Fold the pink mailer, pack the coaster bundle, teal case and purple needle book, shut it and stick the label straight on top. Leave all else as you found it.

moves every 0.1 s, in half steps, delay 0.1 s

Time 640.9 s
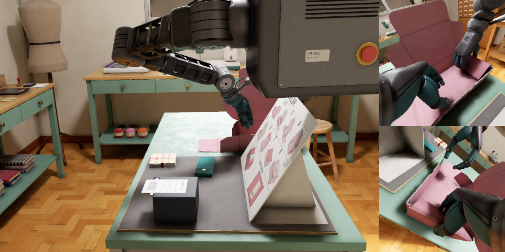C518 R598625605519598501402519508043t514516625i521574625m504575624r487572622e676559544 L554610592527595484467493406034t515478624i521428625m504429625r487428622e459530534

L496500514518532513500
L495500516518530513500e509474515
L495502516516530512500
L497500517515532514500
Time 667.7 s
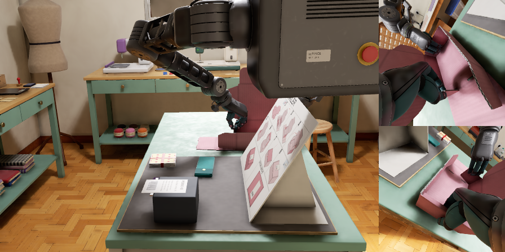C518 R601630603524597498403524508004t514539623i518558624m503558623r487558620e675560543 L544621616492589545400494494000t514462623i519451623m505446625r488443621e469527543

hold
hold
Rt502526488m502489493 L496508500
L495510497
L493512496
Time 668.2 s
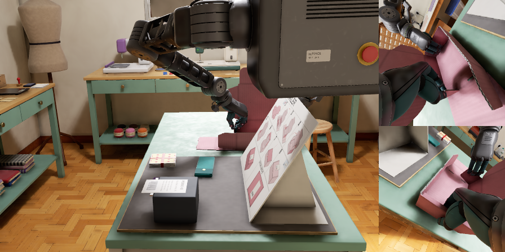C518 R601630603524597498403524508004t514539623i518558624m504558623r487558620e675560543 L544621616492589545400494494000t514462623i520451623m505446625r487443621e469527543

L494514494499498502500
L494516494
L494516494e502498501
Le502498501
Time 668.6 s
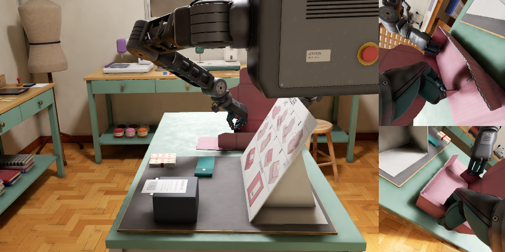C518 R601630603524597498403524508004t514539623i518558624m505558622r487558620e675560543 L544621615492589545400494494000t514462623i520451623m505446625r487443621e469527543

L493514496
Lt507468484
hold
L493514496
hold
L493516493
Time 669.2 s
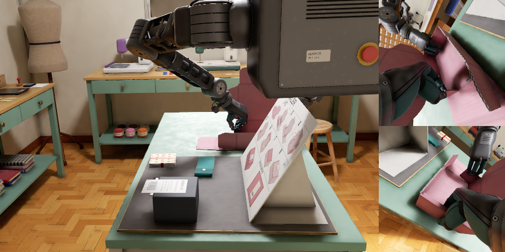C518 R601630603524597498403524508004t514539623i518558624m505558622r487558620e675560543 L544622615492589545400494494000t514462623i520451623m505447625r487444621e469526543

Rm500488493r501497498
L493518493
L493518493
hold
